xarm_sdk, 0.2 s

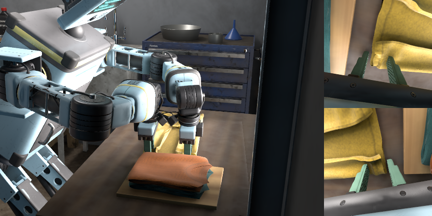R 417 -67 19, -2 18 -98, 8 -98 -18, 40. L 545 -56 18, -2 18 -98, -10 98 18, 40. Base. Camera 745 -1215 575, -23 92 -32, 97 25 1
right.set_servo_cartesian([417.2, -67.0, 19.3, -169.8, 0.2, 4.8])
right.set_gripper_position(311)
left.set_servo_cartesian([544.5, -56.5, 17.9, 169.7, 0.1, -174.4])
left.set_gripper_position(310)
base.move(0.0, 0.0, 0.0)

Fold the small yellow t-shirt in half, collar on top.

right.set_servo_cartesian([417.2, -67.2, 16.0, -169.8, 0.1, 4.8])
left.set_servo_cartesian([545.5, -55.9, 13.6, 169.7, 0.1, -174.4])
base.move(0.0, 0.1, 0.0)
